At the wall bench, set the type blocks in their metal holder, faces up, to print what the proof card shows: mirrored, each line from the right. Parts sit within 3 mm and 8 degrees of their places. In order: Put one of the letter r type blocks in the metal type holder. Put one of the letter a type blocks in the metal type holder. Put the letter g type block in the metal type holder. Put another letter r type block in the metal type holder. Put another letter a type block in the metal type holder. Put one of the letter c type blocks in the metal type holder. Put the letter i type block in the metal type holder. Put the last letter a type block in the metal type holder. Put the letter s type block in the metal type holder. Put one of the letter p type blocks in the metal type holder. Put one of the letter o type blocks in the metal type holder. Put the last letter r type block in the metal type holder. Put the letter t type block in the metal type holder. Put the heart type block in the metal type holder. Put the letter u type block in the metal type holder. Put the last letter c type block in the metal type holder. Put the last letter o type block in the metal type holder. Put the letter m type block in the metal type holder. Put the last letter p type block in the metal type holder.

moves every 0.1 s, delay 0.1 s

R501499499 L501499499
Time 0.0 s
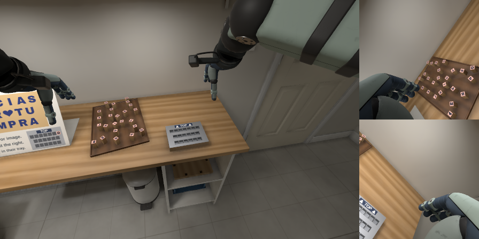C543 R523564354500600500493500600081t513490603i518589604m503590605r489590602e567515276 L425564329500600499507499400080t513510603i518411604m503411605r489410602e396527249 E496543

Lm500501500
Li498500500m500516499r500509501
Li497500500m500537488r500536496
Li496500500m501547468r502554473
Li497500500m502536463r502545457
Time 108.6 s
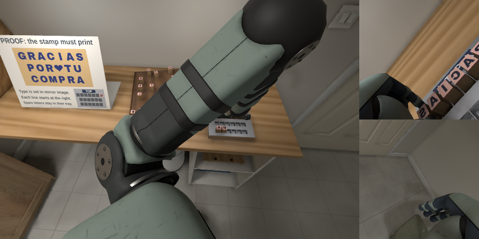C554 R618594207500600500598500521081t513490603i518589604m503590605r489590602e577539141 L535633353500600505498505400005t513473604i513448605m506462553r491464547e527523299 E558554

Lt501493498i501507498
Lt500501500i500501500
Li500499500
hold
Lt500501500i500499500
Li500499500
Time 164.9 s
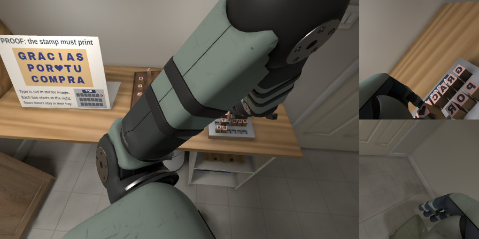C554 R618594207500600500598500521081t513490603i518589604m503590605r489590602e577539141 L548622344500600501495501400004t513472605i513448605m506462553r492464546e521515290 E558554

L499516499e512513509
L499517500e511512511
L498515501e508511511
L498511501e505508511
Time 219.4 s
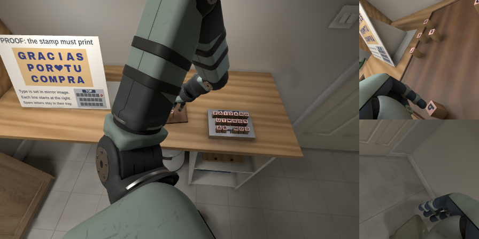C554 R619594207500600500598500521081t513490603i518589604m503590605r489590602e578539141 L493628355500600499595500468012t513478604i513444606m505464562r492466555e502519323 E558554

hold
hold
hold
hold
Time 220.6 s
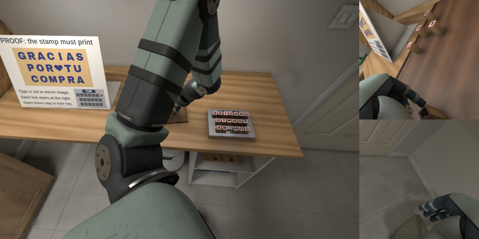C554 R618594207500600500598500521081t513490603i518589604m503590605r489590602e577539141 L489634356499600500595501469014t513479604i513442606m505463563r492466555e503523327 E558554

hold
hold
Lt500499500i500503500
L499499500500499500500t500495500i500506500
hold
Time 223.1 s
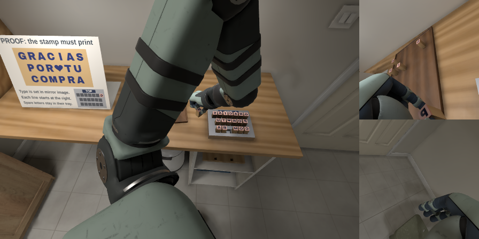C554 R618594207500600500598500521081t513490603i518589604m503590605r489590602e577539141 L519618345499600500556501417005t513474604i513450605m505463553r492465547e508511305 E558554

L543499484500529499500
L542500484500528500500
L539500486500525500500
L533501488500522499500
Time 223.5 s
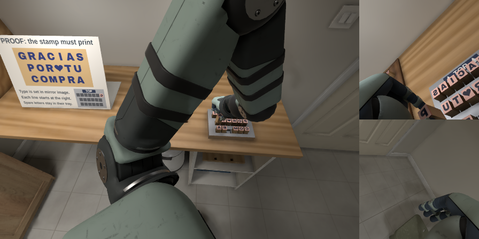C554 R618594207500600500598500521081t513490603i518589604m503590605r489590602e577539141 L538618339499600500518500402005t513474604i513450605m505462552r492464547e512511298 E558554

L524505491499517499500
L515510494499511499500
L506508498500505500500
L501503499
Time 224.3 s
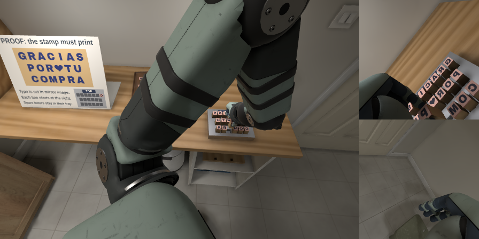C554 R618594207500600500598500521081t513490603i518589604m503590605r489590602e577539141 L548621335500600500496500400005t513474604i513450605m505462552r492464547e516513296 E558554

L499504501499499499500
L499509501
L498515501
L498518501
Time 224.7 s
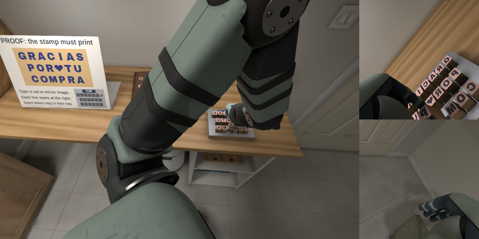C554 R618594207500600500598500521081t513490603i518589604m503590605r489590602e577539141 L548625335501600499497499400005t513474604i513450605m505462552r492464547e519515298 E558554

L499516500
L499512500
L499509500
L499508500
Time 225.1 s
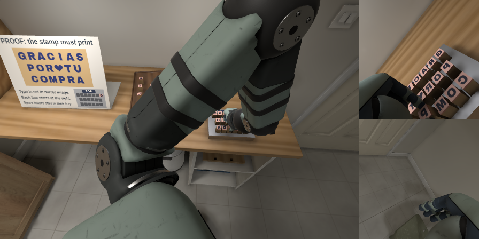C554 R618594207500600500598500521081t513490603i518589604m503590605r489590602e577539141 L548631335501600499496499400005t513474604i513450605m505462552r492464547e523519299 E558554

L499506500
L498505501
hold
hold
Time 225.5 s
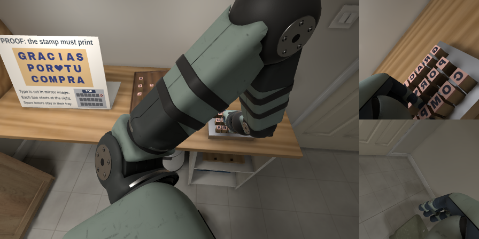C554 R618594207500600500598500521081t513490603i518589604m503590605r489590602e577539141 L548633336501600499497499400006t513474604i513450605m505462552r492464547e524521300 E558554

hold
Lt502489497i502510497
L499500500t500496499i500504499
Lt500501500i500499500
hold
Lt500501500i500499500
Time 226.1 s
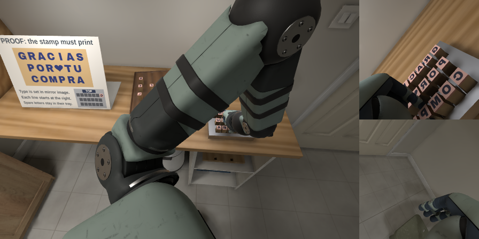C554 R618594207500600500598500521081t513490603i518589604m503590605r489590602e577539141 L548633336501600499497499400007t513475604i513449606m505462552r492464547e524521300 E558554

Lt500501500
Lt500503500i500497500
Lt500504500i499496500
Lt500502500m500500501r500500501
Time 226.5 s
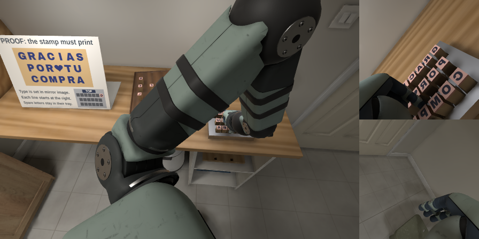C554 R618594207500600500598500521081t513490603i518589604m503590605r489590602e577539141 L548633335501600499497499400010t513477604i513447606m505462552r492464547e524521300 E558554

Li500497500m500501504r500501504
Lt500499500m500503505r500501505
Lm500501506
L499498499t500499500r500501503
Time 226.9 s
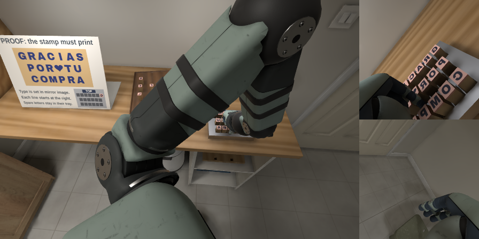C554 R618594207500600500598500521081t513490603i518589604m503590605r489590602e577539141 L548633335501600499497499400012t513479604i513444606m505464556r492465551e524521300 E558554

L499493499
L498486500r500501502
L498480500m500500502r500500502
L498475500r500500502
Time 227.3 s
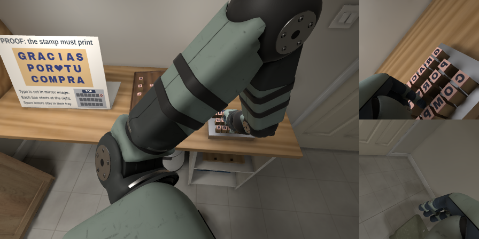C554 R618594207500600500598500521081t513490603i518589604m503590605r489590602e577539141 L547630335501600499497499400012t513478604i513443606m505463559r492466553e522519299 E558554

L499472500m500500502
L499473500m500500502r500500501
L499483500
L498493501
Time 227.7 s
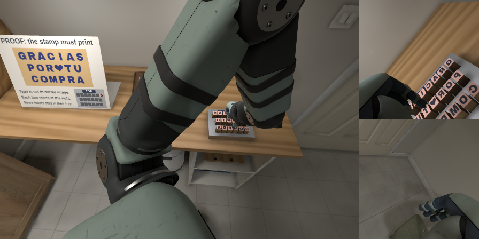C554 R618594207500600500598500521081t513490603i518589604m503590605r489590602e577539141 L548618335501600499496499400012t513478604i513443606m505464562r492466555e513511295 E558554

L499499501
hold
L498498502t500501500i500499500
L493490509500501500500t500505500i500495500
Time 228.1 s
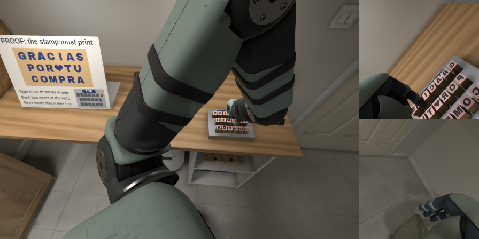C554 R618594207500600500598500521081t513490603i518589604m503590605r489590602e577539141 L548617335501600499496499400012t513478604i513443606m505464562r492466555e513511295 E558554

L487483519500503500500t500508500i500492500
L481486533500506500500t500510500i500491500
L478493546500509499500t500507500
L478498557500514500500
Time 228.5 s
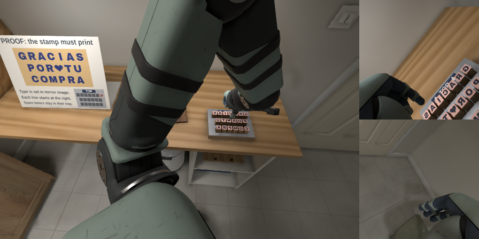C554 R618594207500600500598500521081t513490603i518589604m503590605r489590602e577539141 L542612345501600499490499400025t513487605i513435606m505464562r492466555e502508304 E558554

L480498562501518500500
L481494559501523500500
L480488550501526500500
L475485529501526500500
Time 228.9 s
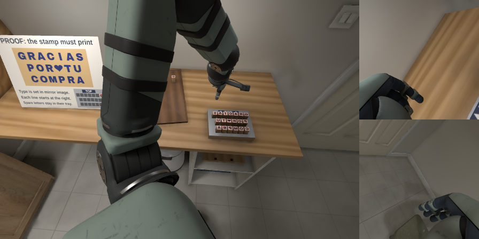C554 R618594207500600500598500521081t513490603i518589604m503590605r489590602e577539141 L535611366501600499468499405028t513489605i513433606m505464562r492466555e488510316 E558554

L471486508501525500500e456499501
L468489489501523501500e489485476
L462490474501520501500e519477458
L459489464501516501500e527478454
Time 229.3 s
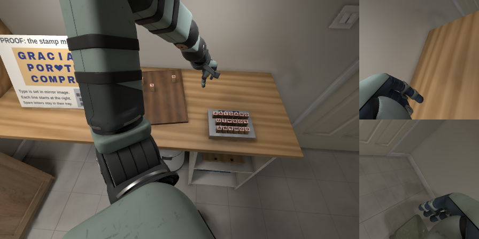C554 R619593207500600500598500521081t513490603i518589604m503590605r489590602e578539140 L525607372500600499436499423028t513489605i513433606m505464562r492466555e473509316 E558554

L460491461500512500500e520486463
L464494464499509499500e514492473
L473496473499506499500e509495482
L482498482e506497490
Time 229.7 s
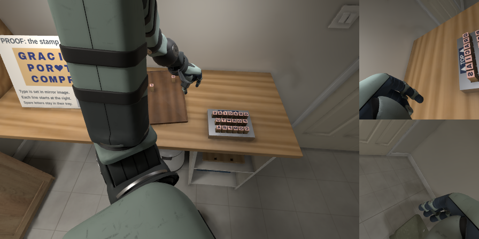C554 R619594207500600500598500521081t513490603i518589604m503590605r489590602e578539141 L507602356500600500422500437028t513489605i513433606m505464562r492466555e482501299 E558554

L491500491e504499496
hold
hold
hold
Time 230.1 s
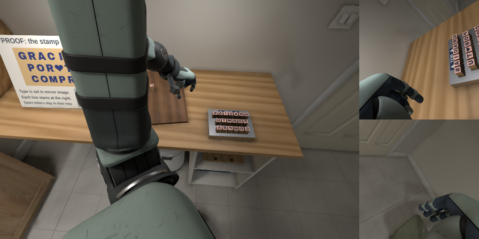C554 R619594207500600500598500521081t513490603i518589604m503590605r489590602e578539141 L504602353500600500422500438028t513489605i513433606m505464562r492466555e483501298 E558554

L498500500500501500500
hold
L499499500500500500500
hold
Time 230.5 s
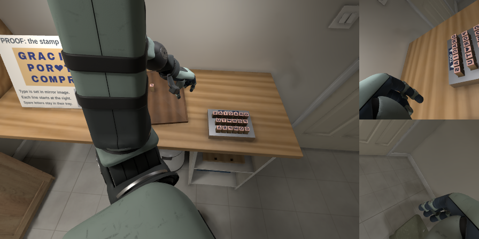C554 R619594207500600500598500521081t513490603i518589604m503590605r489590602e578539141 L504602353500600500421500439028t513489605i513433606m505464562r492466555e483501298 E558554

hold
hold
hold
hold
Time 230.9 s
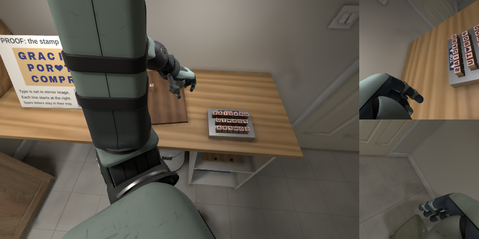C554 R619594207500600500598500521081t513490603i518589604m503590605r489590602e578539141 L504602353500600500421500438028t513489605i513433606m505464562r492466555e483501298 E558554

hold
hold
hold
hold
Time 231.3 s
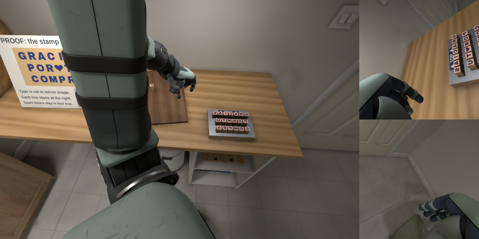C554 R619594207500600500598500521081t513490603i518589604m503590605r489590602e578539141 L504602353500600500421500438028t513489605i513433606m505464562r492466555e483501298 E558554

hold
hold
hold
hold
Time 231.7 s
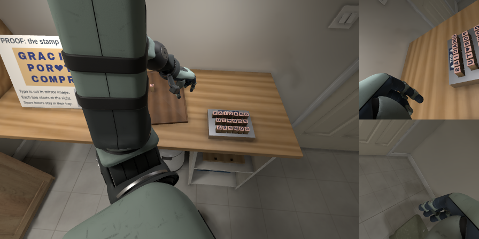C554 R619594207500600500598500521081t513490603i518589604m503590605r489590602e578539141 L504602353500600500421500438028t513489605i513433606m505464562r492466555e483501298 E558554

done
